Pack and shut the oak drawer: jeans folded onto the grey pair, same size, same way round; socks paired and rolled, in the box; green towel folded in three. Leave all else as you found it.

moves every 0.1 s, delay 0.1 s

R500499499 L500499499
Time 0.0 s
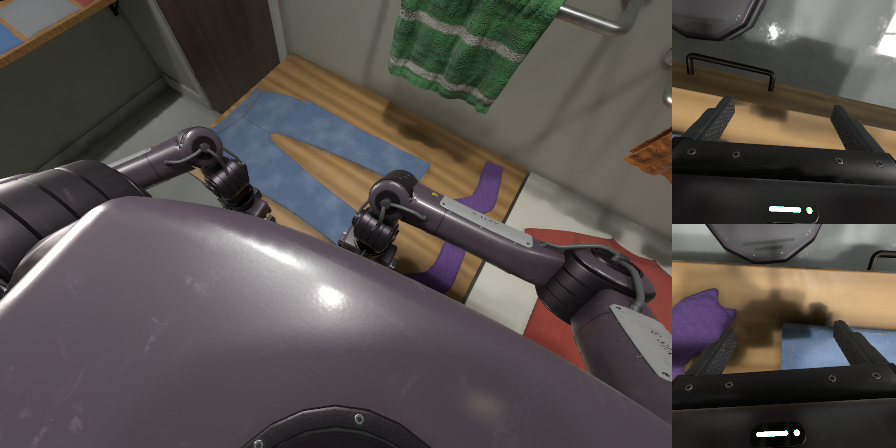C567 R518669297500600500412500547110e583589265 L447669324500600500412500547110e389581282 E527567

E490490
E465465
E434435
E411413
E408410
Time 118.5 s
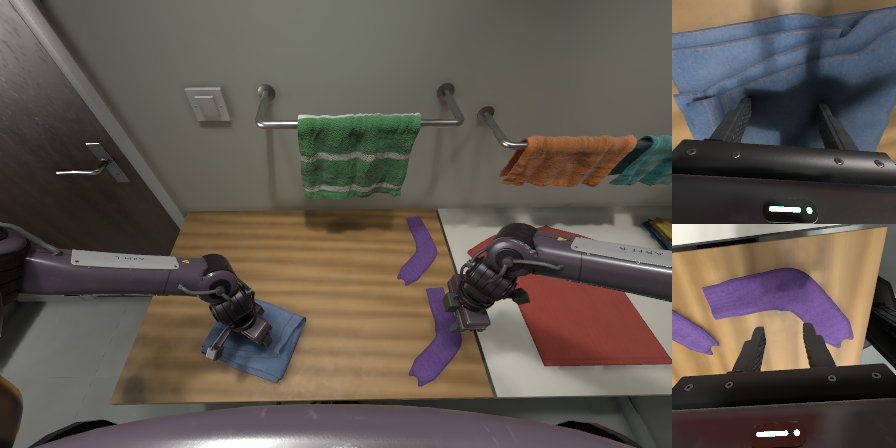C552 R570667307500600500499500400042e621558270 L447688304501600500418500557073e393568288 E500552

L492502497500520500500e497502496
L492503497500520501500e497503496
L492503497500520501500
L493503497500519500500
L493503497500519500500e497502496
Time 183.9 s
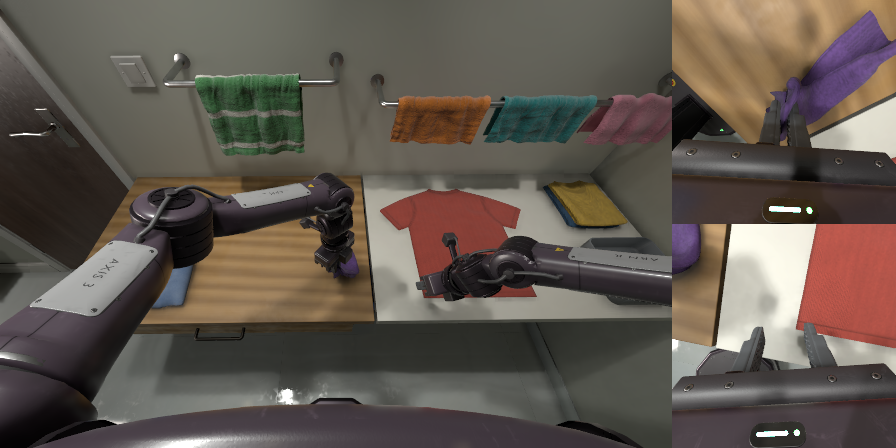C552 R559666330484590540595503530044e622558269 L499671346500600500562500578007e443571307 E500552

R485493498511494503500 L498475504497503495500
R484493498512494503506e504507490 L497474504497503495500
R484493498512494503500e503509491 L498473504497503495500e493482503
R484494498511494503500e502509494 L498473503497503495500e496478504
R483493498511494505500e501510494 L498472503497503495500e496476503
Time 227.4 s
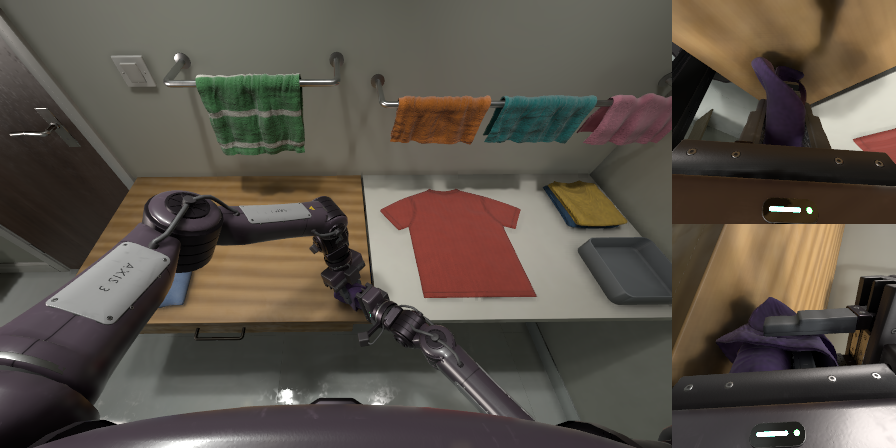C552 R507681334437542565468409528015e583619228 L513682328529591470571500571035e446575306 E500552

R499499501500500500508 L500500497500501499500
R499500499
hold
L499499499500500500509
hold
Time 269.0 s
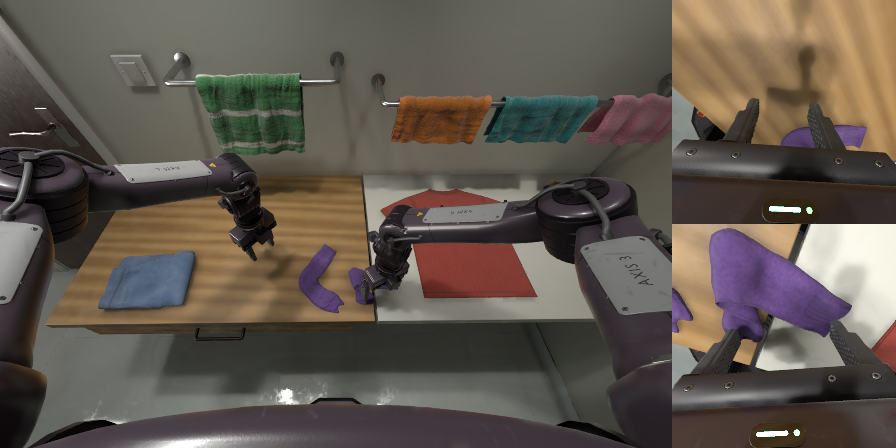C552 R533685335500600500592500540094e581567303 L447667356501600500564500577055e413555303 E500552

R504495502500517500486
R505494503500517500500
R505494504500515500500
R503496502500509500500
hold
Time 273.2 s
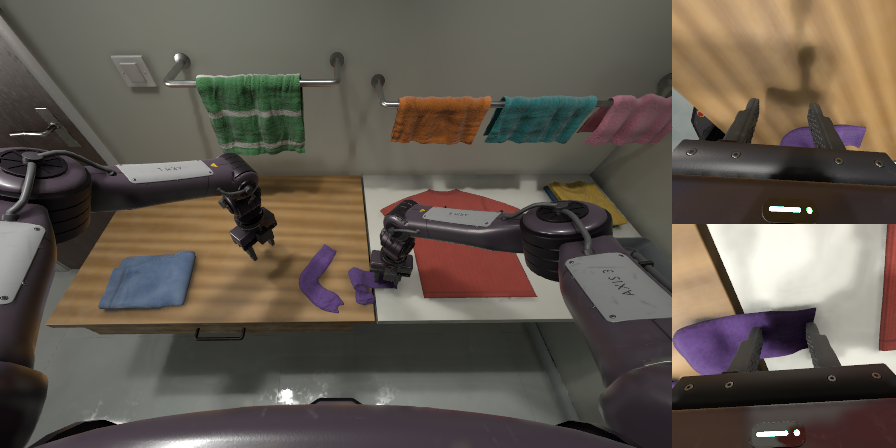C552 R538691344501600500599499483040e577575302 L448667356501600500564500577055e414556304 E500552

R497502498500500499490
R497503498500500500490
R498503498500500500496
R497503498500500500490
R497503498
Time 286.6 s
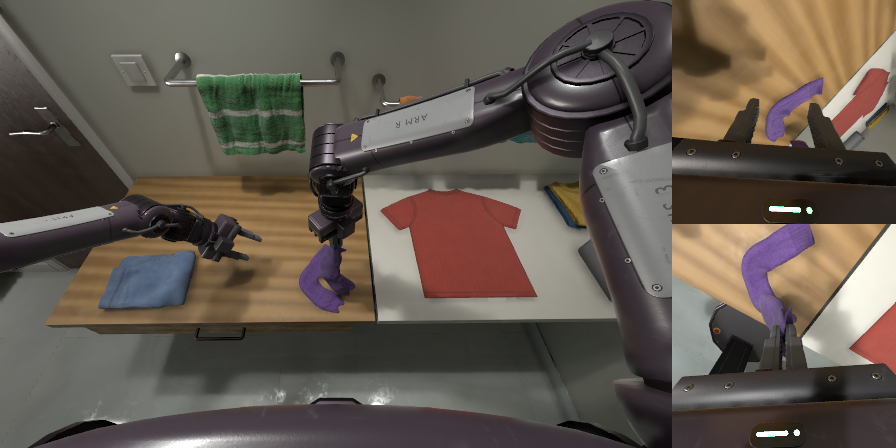C552 R500637341500600500571500571004e554525306 L442662355558579521558442557055e386560281 E500552

R501499498500471500500e500504501
R501500499500476501500
R501499499500486501500
R501499499500495500500
hold
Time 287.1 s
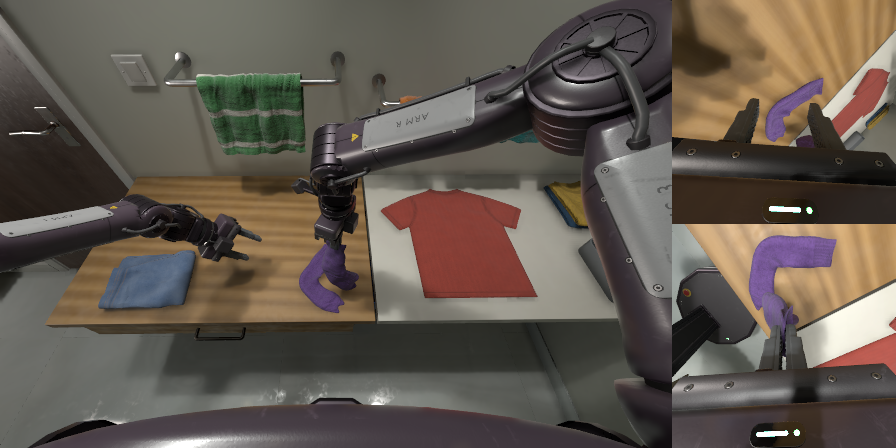C552 R500636341500600500541500591004e554525306 L442662355558579521558442557055e386560281 E500552

hold
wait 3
R502499498
R502499497 B501500500
R502499496 B503501500
R503500495 B504502500
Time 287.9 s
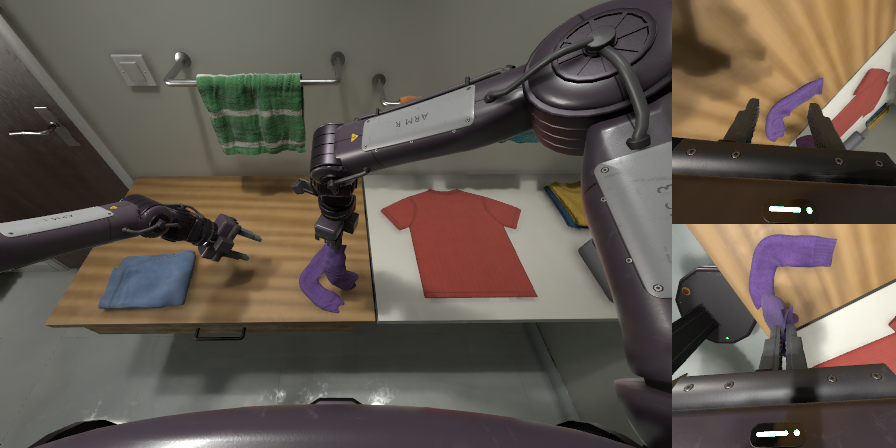C552 R501636341500600500542500591004e554525306 L442662356558579521558442557055e386560281 E500552

R503500494 B506502500
R503500491 B508502500
R504499490 B509503500
R505499489 B510504500
R505499487 B511504500
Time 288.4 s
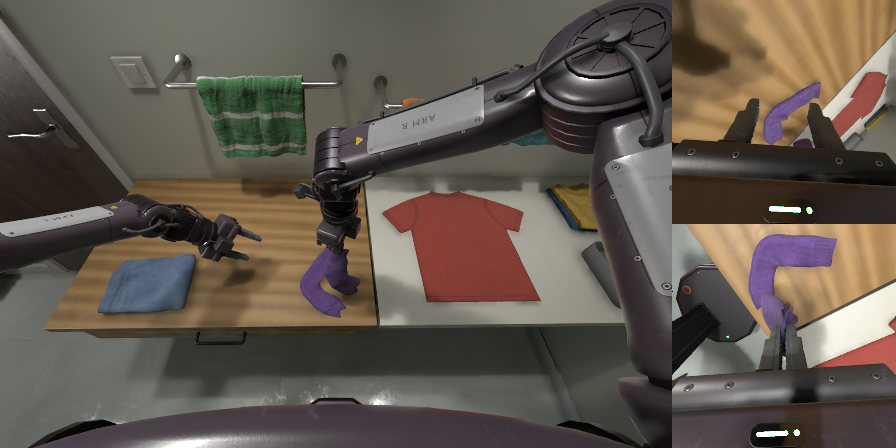C552 R502636336500600500542500591004e557524305 L442662356558579520558442557055e386560281 E500552

R505499486 B512504500
R505500486 B513505500
R506500485 B514505500
R506499485 B515505500
R507499485 B515505500
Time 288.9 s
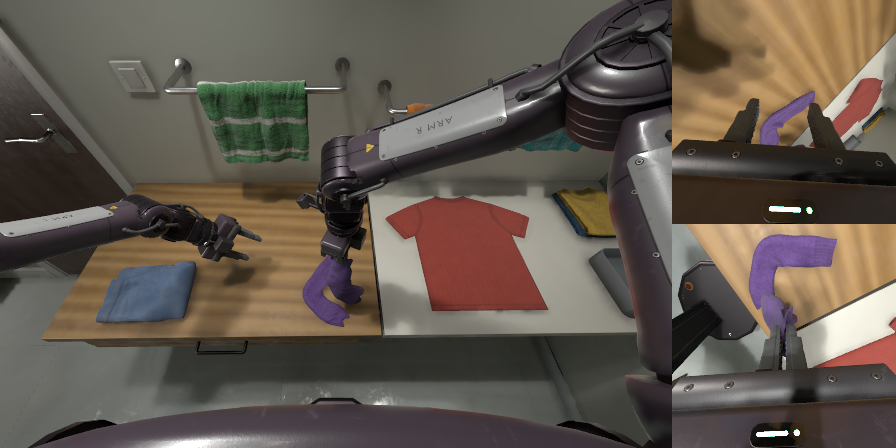C552 R504636330500600500542500591004e561523306 L442662356558579521558442557055e385560282 E500552

R507499484 B515505500
R506500484 B515505500
R506499483 L501499498 B515506500
R506499484 B515506499
R506500485 B514505499
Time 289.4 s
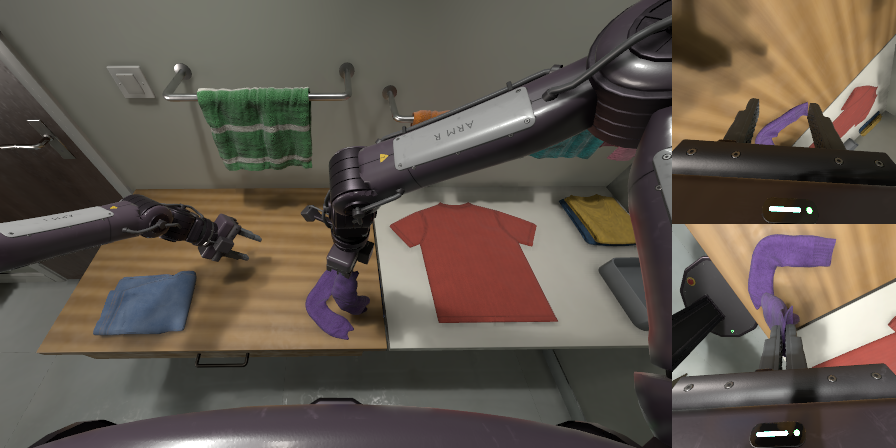C552 R507636321500600500542500591004e565521305 L442662355558579521558442557055e385560282 E500552

R506500486 B514504500
R506499486 B513504501
R505499486 B512505500
R505499488 B511504500
R504499489 B510504500
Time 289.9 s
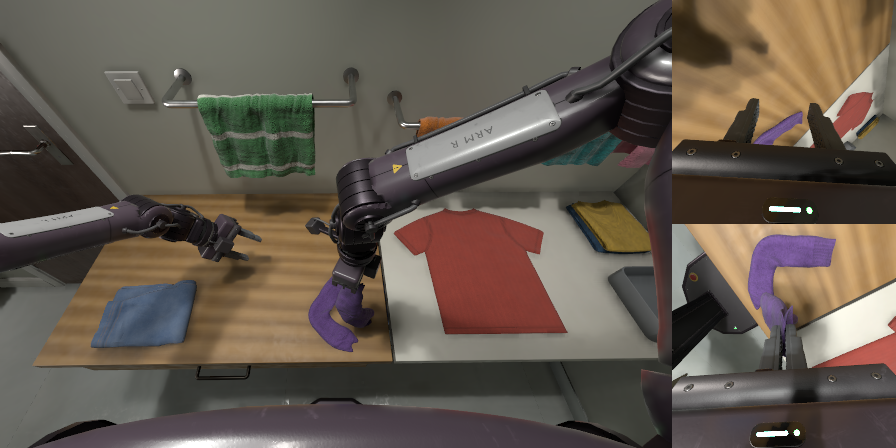C552 R510636314500600500542500591004e568521304 L442662355558579520558443557055e385560281 E500552

R504500490 B509503500
R504500492 B507503500
R503499493 B506502500
R503499494 B504501500
B503500500
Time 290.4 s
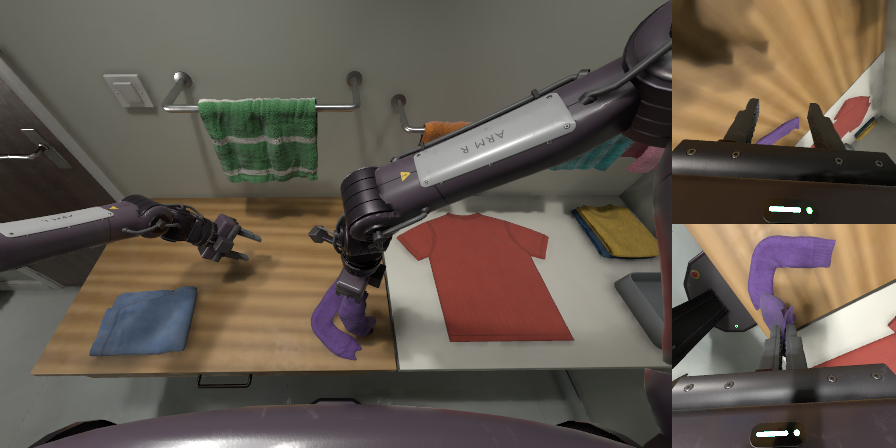C552 R511636310500600500542500591004e570521303 L442662355558579520558442557055e386560281 E500552

hold
hold
hold
hold
hold
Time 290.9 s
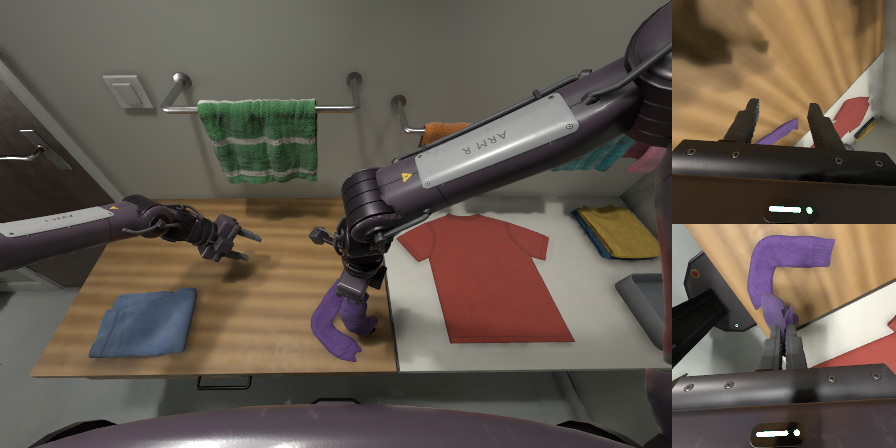C552 R511636310500600500542500591004e570521303 L442662356558579521558442557055e386560281 E500552

hold
hold
R498503487
R495507476
R494508474
R493508477
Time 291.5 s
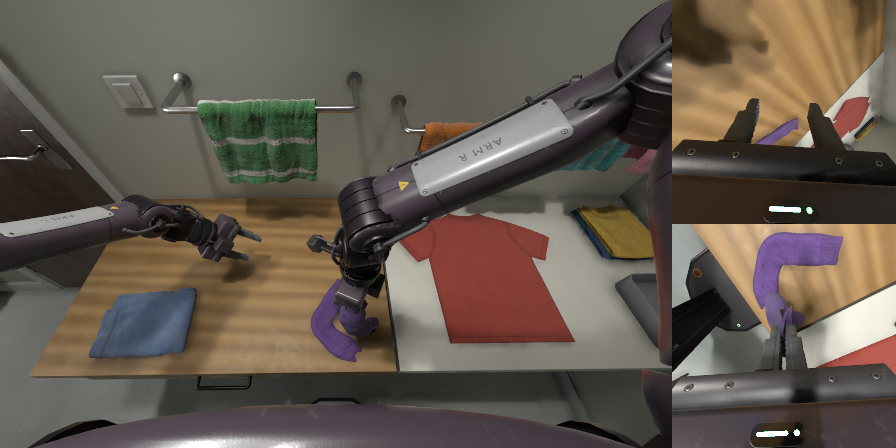C552 R509638304500600500542500591004e567523304 L442662355558579520558442557055e385560281 E500552

R493508481
R493508485
R493508489
R493508493
R492507498
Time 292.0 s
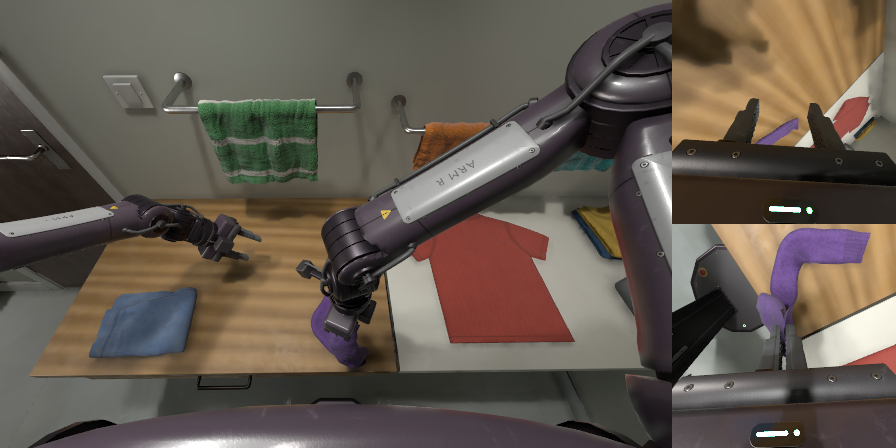C552 R505643296500600500542500591004e561527306 L442662356558579521558442557055e386560281 E500552

R491507502500499500500
R490507506
R490507509501499500500
R490506511501498500500
R490506512
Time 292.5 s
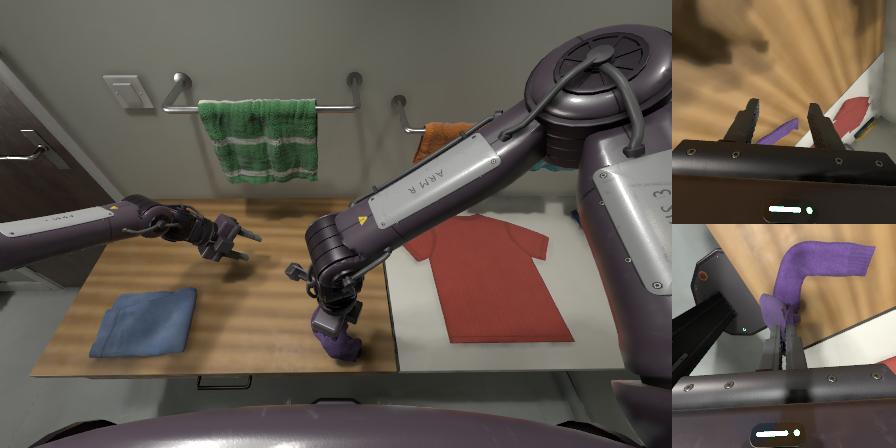C552 R499647299500600500540500592004e555530307 L442662356558579521558442557055e386560281 E500552

R491507512500499501500
R493508512
R494509512
R495510511
R496512511500501500500
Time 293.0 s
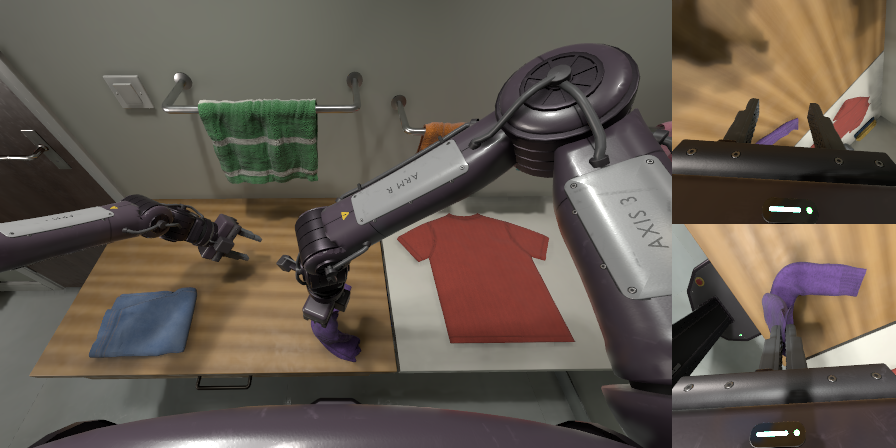C552 R495652306500600500539500592004e551535308 L442662356558579521558442557055e386560281 E500552

R496512511
R496513511500501500500
R497514511e489508500
R499514511500501500500e491509500
R500513511501501500500
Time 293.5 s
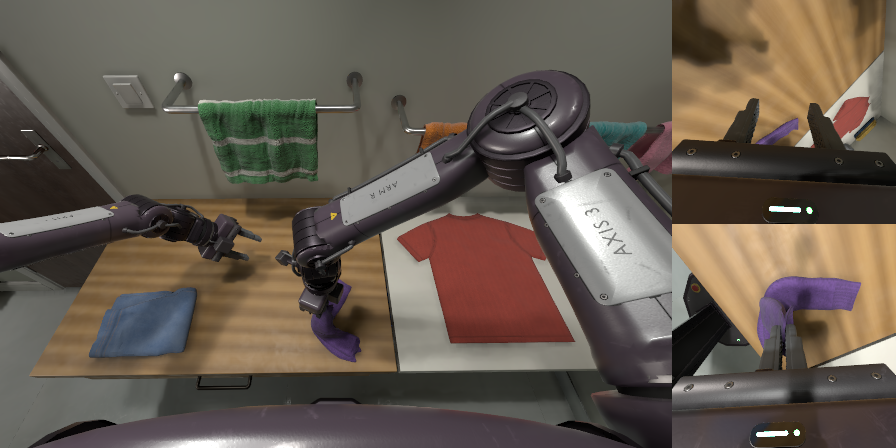C552 R492660313500600499541500591004e547540308 L442662355558579521558442557055e386560281 E500552

R501513510501502500500
R502513510500502501500e502516502
R503513510500502501500e506521502
R505514510500503500500
R505513509
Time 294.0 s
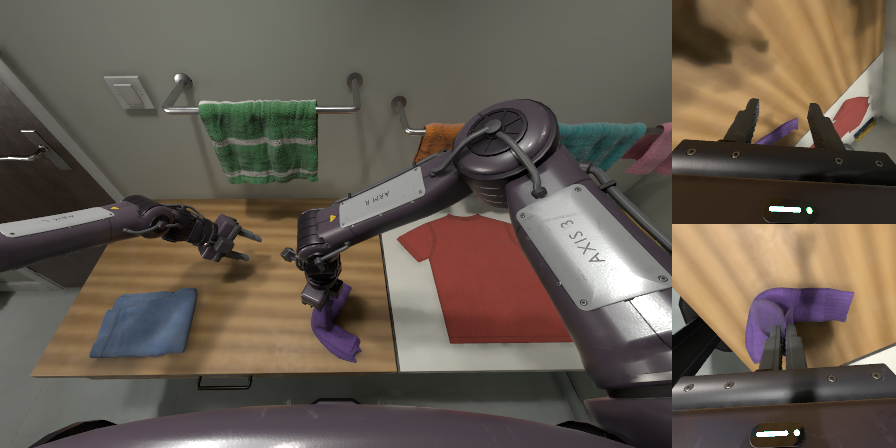C552 R493667319500600500544500590004e548548309 L442662355558579521558442557055e386560281 E500552

R505512509501502500500e501515500
R506513508501502500500e505520500
R507514508500503500500e503517499
R506514508e499516499
R506514507500501500500e502517498
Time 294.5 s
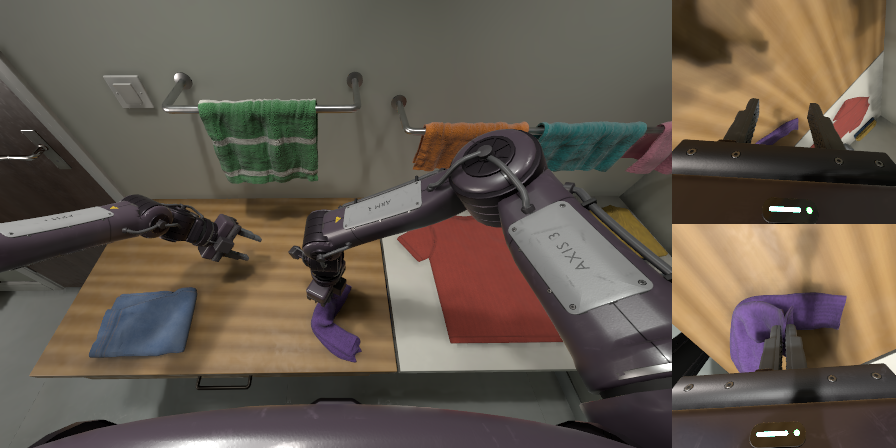C552 R496675325500600500548500588004e549556309 L442662355558579521558442557055e386560281 E500552

R507514507501502500500e503519498
R508514506e504516497
R508513506500501501500e500512498
R507512505500502501500
R505508503
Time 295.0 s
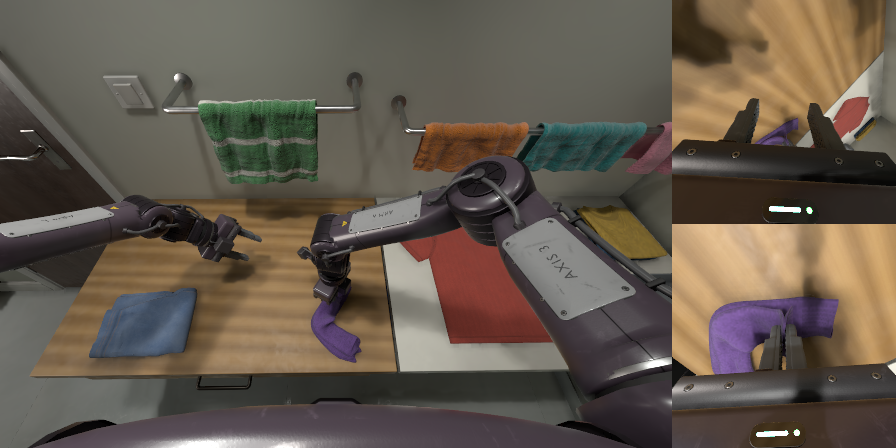C552 R499684329500600500551500586004e551564308 L442663355558579521558442557055e386560281 E500552

hold
hold
hold
hold
R500505499
R500510499e495514497
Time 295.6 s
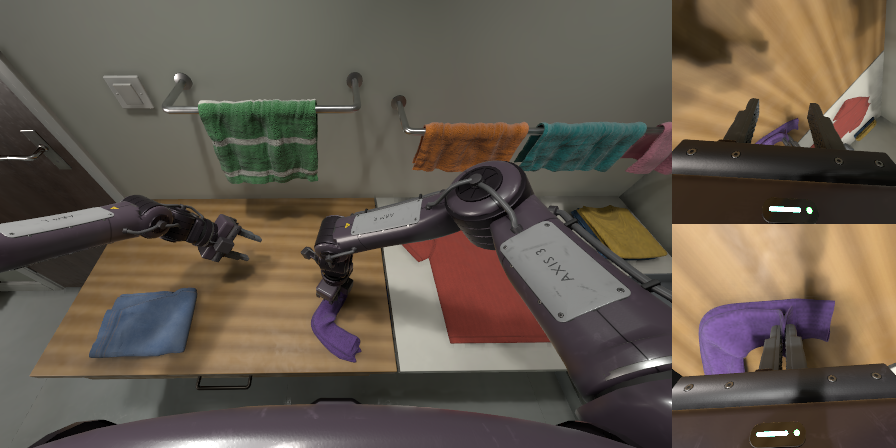C552 R500685330500600500551500586004e551565308 L442663355558579521558442557055e386560281 E500552

R501511498e496516497
R502510499501500499500e497514496
R501508499
R501505499500500500508
R502503500
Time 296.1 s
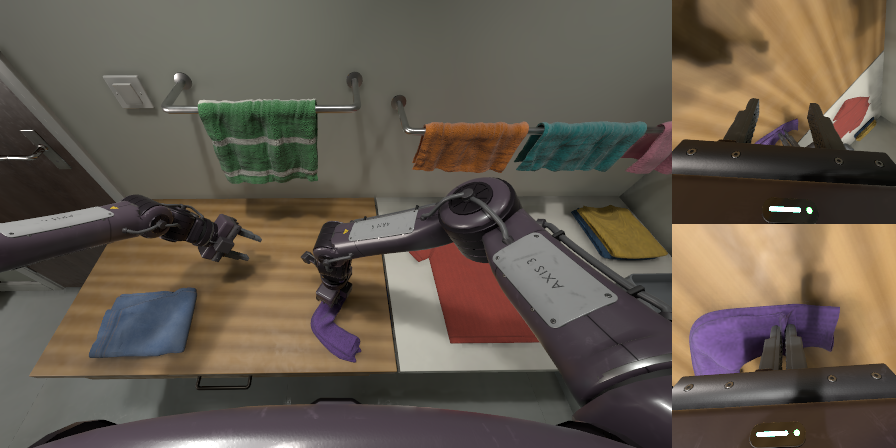C552 R500690330501600501551499586004e550570306 L442662355558579521558442557055e386560281 E500552

R503503502500500501516
R504502503
R504502503500500500514
R504502502
R504502502500500500508
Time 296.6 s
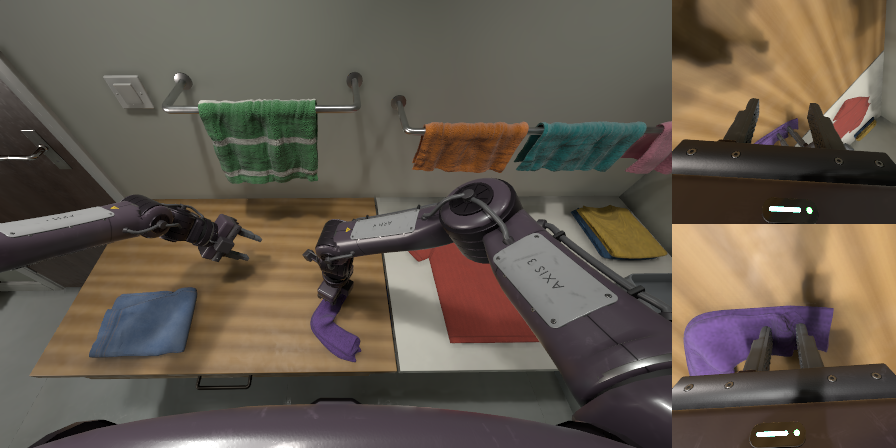C552 R501690331500600500551500586028e550570306 L442662356558579520558442557055e386560281 E500552

R504502503
R504502502500500500508
R505502504
R504502503500500499508
R504502503501500499500
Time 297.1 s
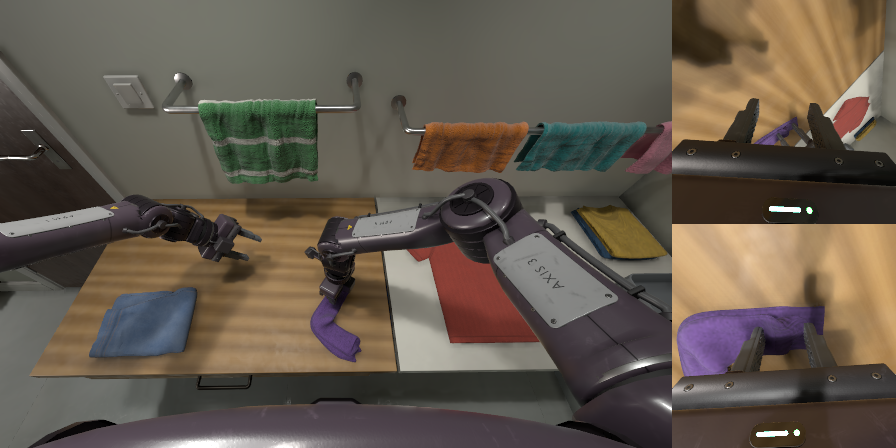C552 R502690334500600500551500586050e550570307 L442662356558579521558442557055e386560281 E500552

R503502501
R504502501
R503503501501500500497
hold
hold
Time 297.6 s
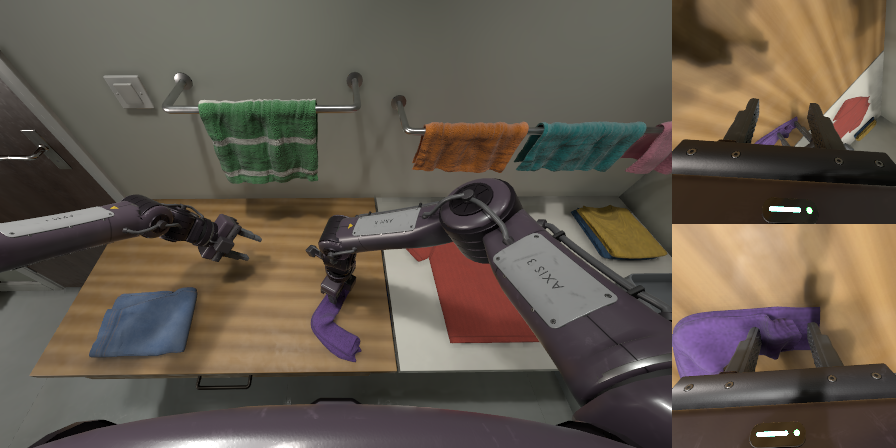C552 R502691335500600500551500586052e551570307 L442662356558579521558442557055e386560282 E500552

hold
hold
hold
hold
R503503500500500500500
R503503499500500500495
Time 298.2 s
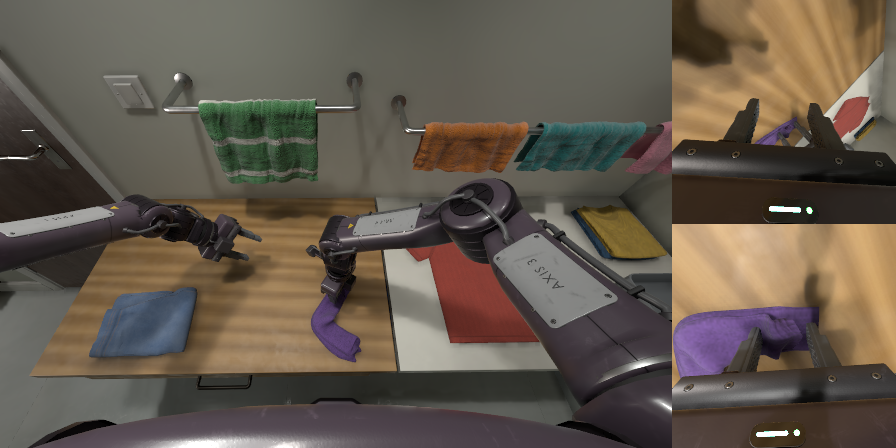C552 R502691335499600499551501586049e551570307 L442662356558579521558442557055e386560282 E500552

R502503498
R501503497500500499492
R500503496
R500503496501500500495
R500503495
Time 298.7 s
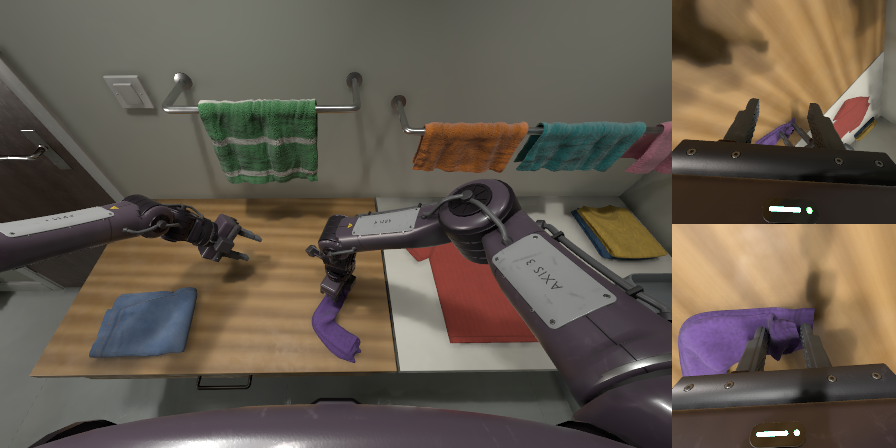C552 R502691334499600499551501586032e551571307 L442662356558579521558442557055e386560281 E500552

R500503495500500500494
R500503494
R500503495500500499495
R500503494
R500503495501500500494
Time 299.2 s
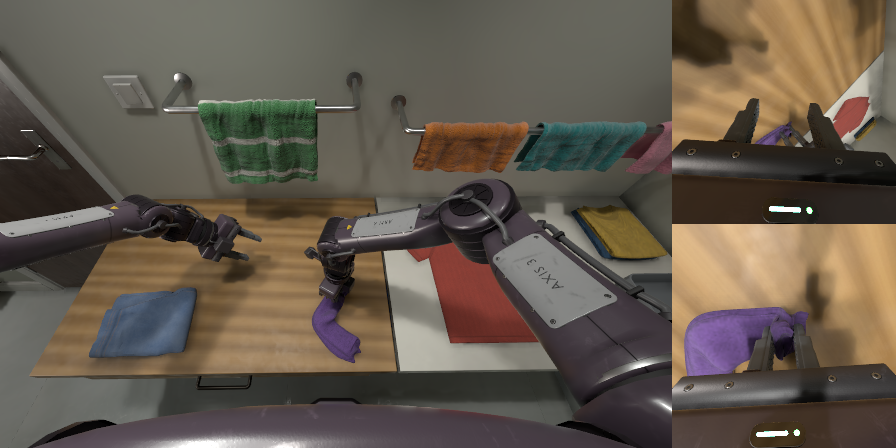C552 R501691333500600499551501586021e550571306 L442662356558579521558442557055e386560281 E500552

R499503494
R500503495500500500495
R499503494
R500503495500500500497
R499503494
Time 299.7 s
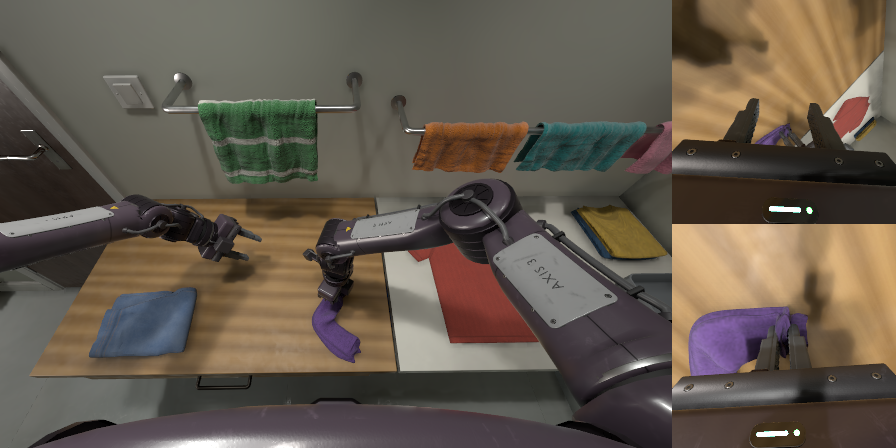C552 R500691331499600500551501586007e551571306 L442662356558579521558442557055e386560281 E500552

R499503494
hold
hold
hold
R501503496
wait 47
R501494493
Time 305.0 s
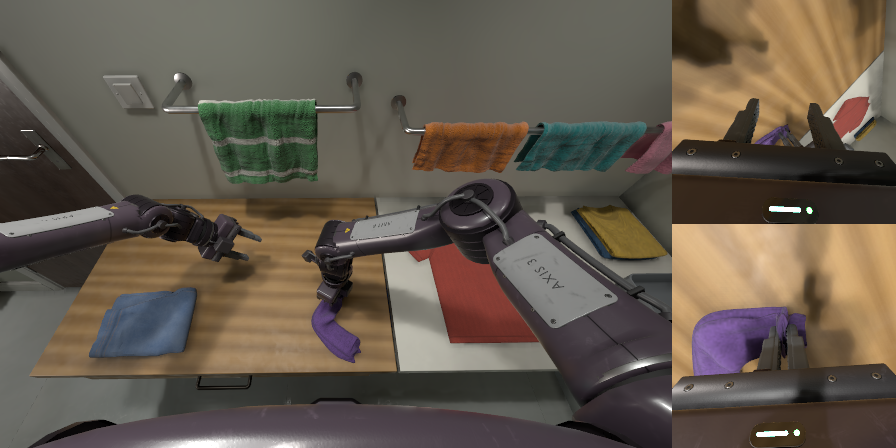C552 R500691331499600500551500586007e550571306 L442662356558579521558442557055e386560281 E500552

R501486489500501500500
R502480491
R502477492500501500500
R502476492500501499500
R502476493500501499500
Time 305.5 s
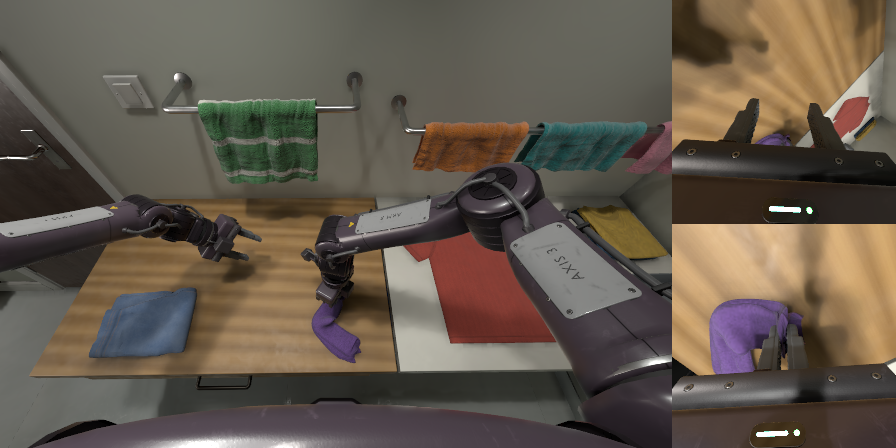C552 R500680326500600500553500585007e556564308 L442662355558579521558442557055e386560281 E500552

R502475494500501500500
R502474494500502500500 L501499499501501500500
R503472495500506500500 L502499499504503502500
R504470495500511500500 L502499498508506504503
R504467495500513500500 L502498498510508505500
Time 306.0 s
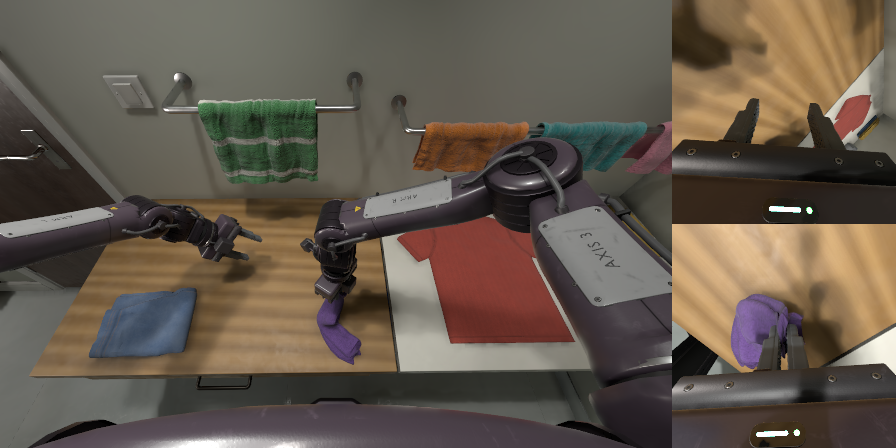C552 R501666323500600500561500580007e562555309 L443662355557579523563441551055e385559280 E500552

R505465496500513500500 L503498497511508505500
R505464496500513500500 L504497497511508504500
R506465496499513500500 L505497496510508504500
R507466497499512500500 L506496495510508505500
R507467497500512500500e510481498 L508496494510508505500
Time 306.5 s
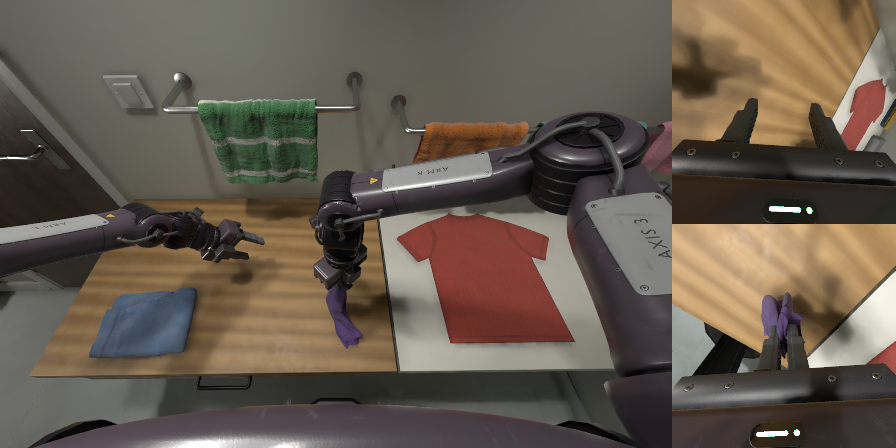C552 R504646322500600500578500563007e570547308 L444661354554579530574439528058e383558278 E500552

R506470497500513500500e506477497 L509495493510507504500
R505474498500513500500e503478497 L509496491510507504503
R505478498500514500500e503484497 L509495491510508505500
R505479500500515500500e502484497 L511492492510508505504
R506481500500515500500e501482496 L513495490510508504500
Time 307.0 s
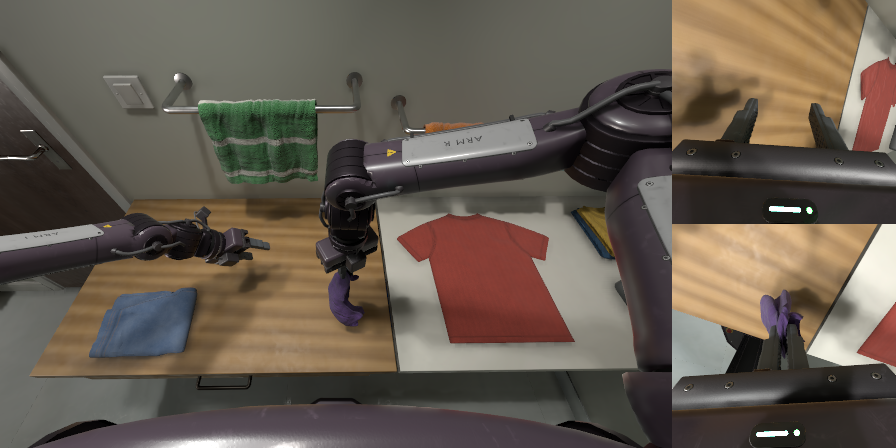C552 R506633322500600500592500540007e573536307 L449659350552577537582443505062e381557275 E500552

R506481501500515500500e501480495 L514494489510508504500
R505481501500516500500e502486496 L514493488510508504500
R505481502500516500500e503491497 L514493488510508504500
R505482502500515500500e502489496 L515493487510508505500
R505482503500515500500e501485495 L517493486510508505503
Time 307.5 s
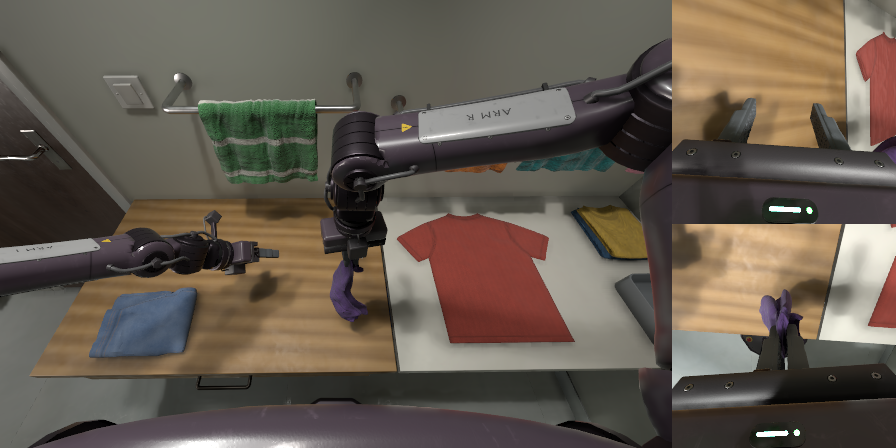C552 R508622323500600500599500512007e575527304 L456656344552574543585451482062e379556272 E500552

R505483503499516500500e501487495 L518491486510508504500e498506493
R505483504500516500500e501488495 L518491485511508504504e497509492
R505484505500515500500e501490496 L518492484510508504500e498506495
R505485505500515500500e500489496 L520490484510508504500
R505487506500516500500e500491496 L520491483510508505500
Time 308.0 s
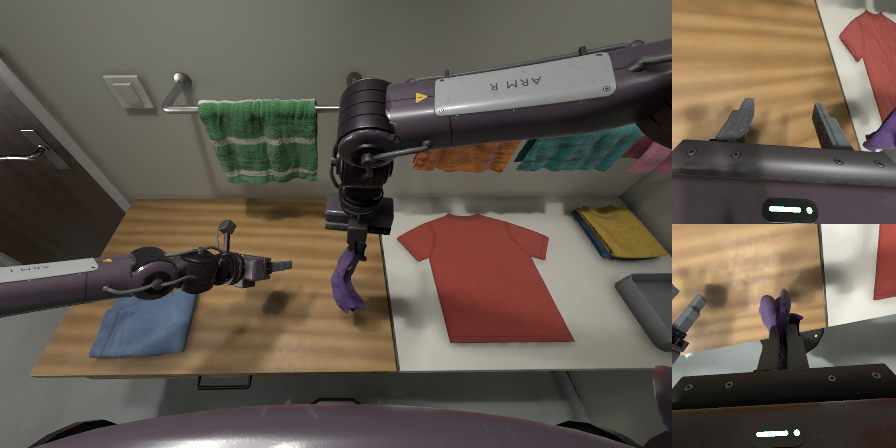C552 R510614326500600500598500482007e577520301 L466651336553569549584463461066e378559269 E500552

R505487507500516500500e499491496 L521491483510508505500
R505488507500515500500e499493497 L522490482510508504500
R505489507500515500500e498492497 L522490481510508504500
R505490507500516500500e498495498 L523490480510507504503
R504491508500515500500e498497499 L524489480511507504500e502511501
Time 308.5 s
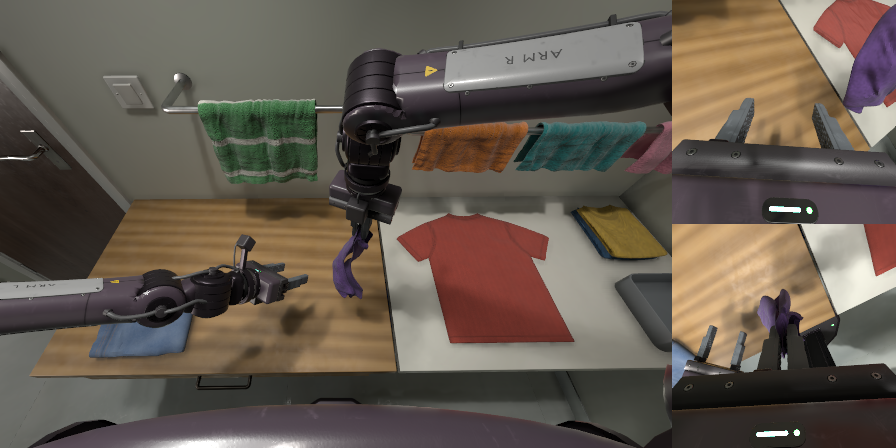C552 R512608331500600500589500454007e577516299 L478646327555564554580480443066e378560270 E500552

R505494509500515500500e497496499 L525489479511508504500e502512502
R505494510501516500500e495493498 L525489479510508505504e505510506
R505495510501516500500e495496499 L526488479510508505500
R504497509500514500500 L524488480510508504500
R503499505500508500500 L515493486
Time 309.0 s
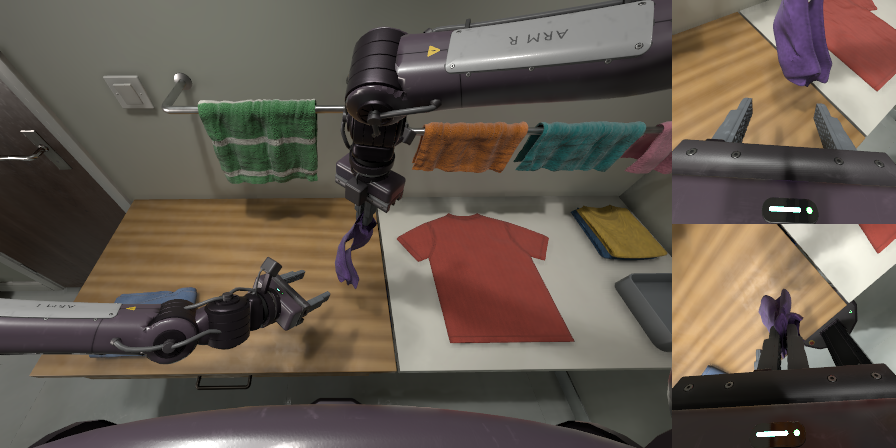C552 R515605337500600500571500429006e575513298 L491639315558558557570500429070e380566272 E500552

R501500501500503500500
hold
hold
hold
hold
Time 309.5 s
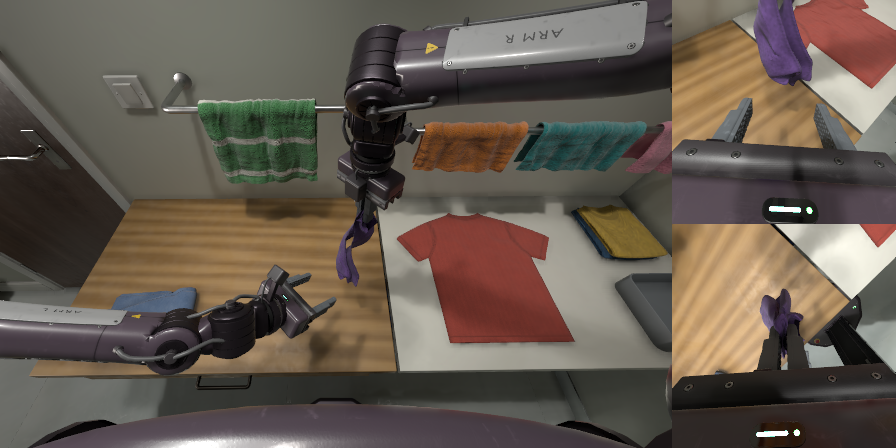C552 R515605337500600500570500428006e575514298 L492639315559558557570500429070e381567272 E500552

L502500499
L502500500
hold
hold
hold
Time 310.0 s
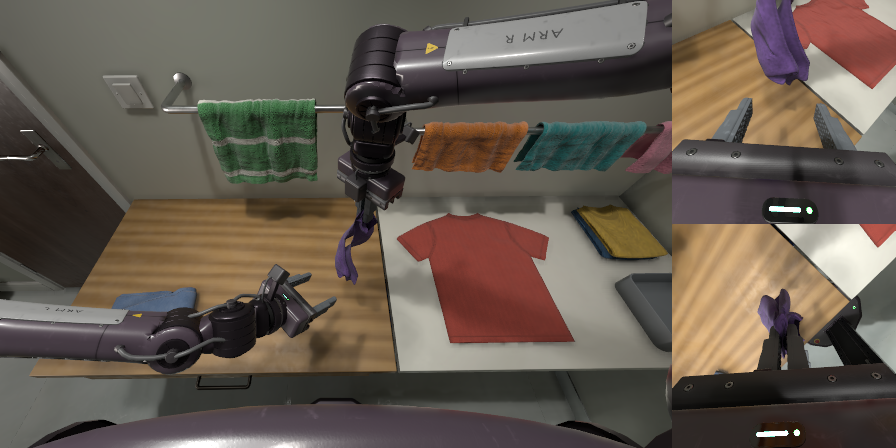C552 R515605337500600500570500428006e575514298 L492640315558558557570500429070e381567273 E500552

hold
hold
hold
hold
hold
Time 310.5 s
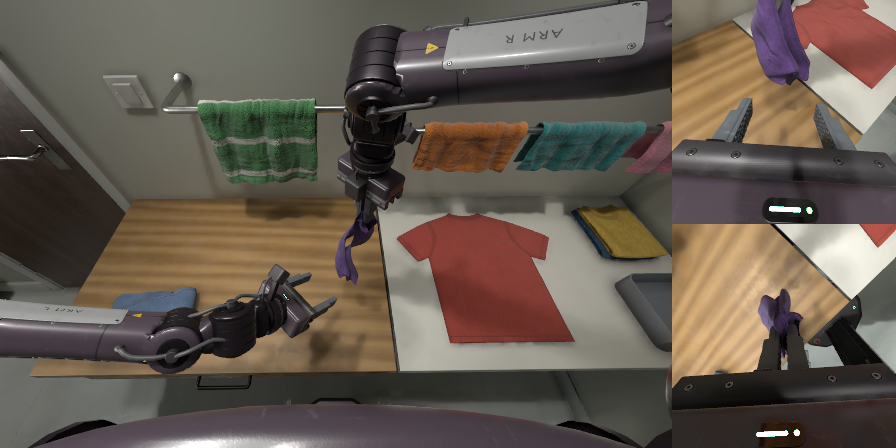C552 R515605337500600500570500428006e575514298 L492639315559558557570500429070e381567273 E500552

hold
hold
hold
hold
hold
hold
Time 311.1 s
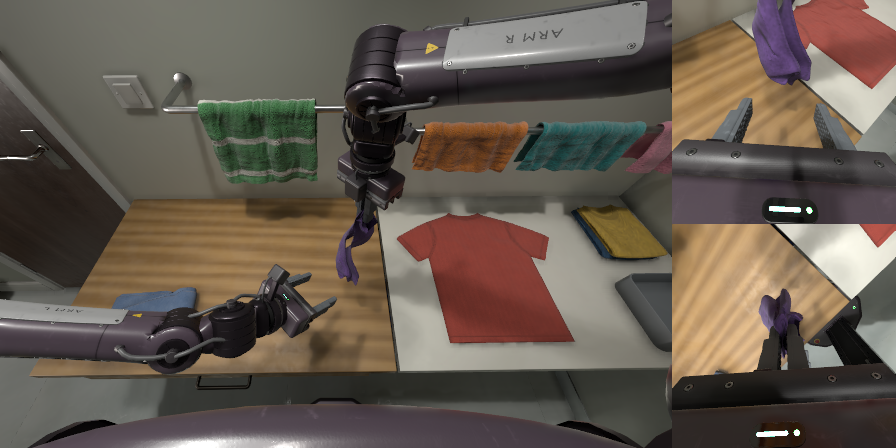C552 R515605337500600500570500428006e575514298 L492639315559558557570500429070e381567273 E500552

hold
hold
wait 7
R502499497500507500500
R503499494500514500500
R504499493500517500500
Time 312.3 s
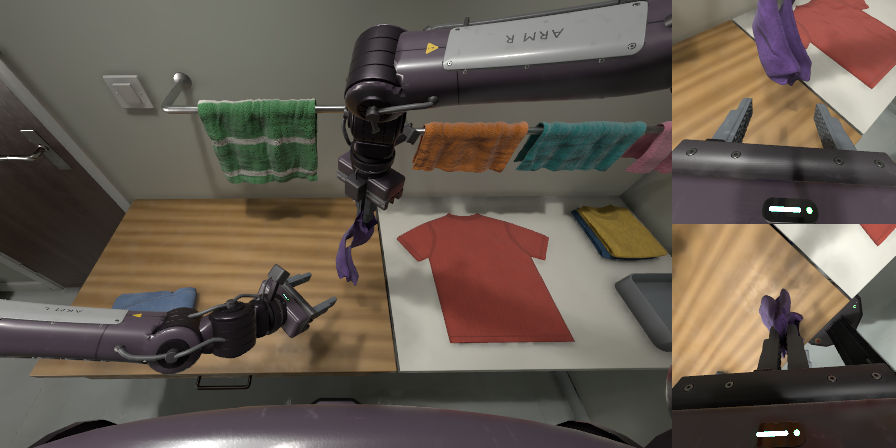C552 R515605336500600500564500424006e576514298 L492639315559558557570499429070e381567273 E500552

R503499494501517500500e503498498
R503499494500516500500e501493496
R503499494500516500500e501496498
R503500494500517500500e504501500
R503500494500517500500
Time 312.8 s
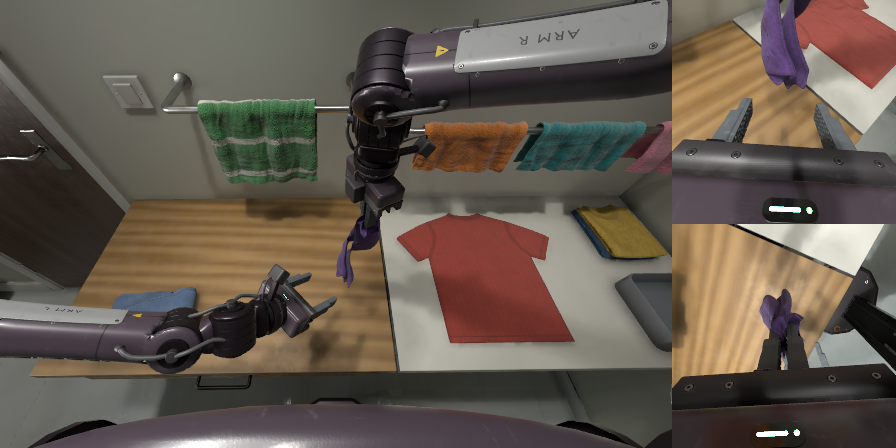C552 R516605334500600500537500407006e578513297 L492640315558557557570500429070e381567273 E500552

R504500494500516500500
R504499493500516500500
R503499493500517501500e504498497
R503499493500517500500e500493496
R503499493500516500500e500497498
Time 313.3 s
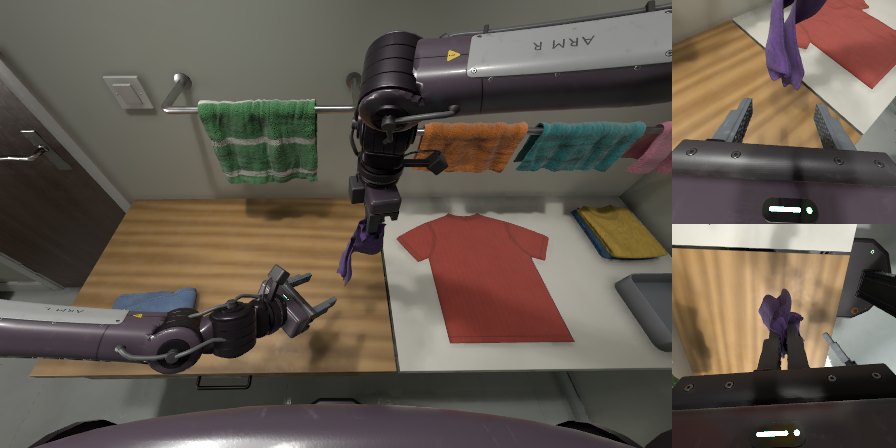C552 R517605331500600500506500400006e580513296 L492640315559558557570500429070e381567273 E500552

R502500494500516500500e503501500
R503500494500517500500
R503499494500517500500
R503499494500516500500
R503500494500516500500e503497497
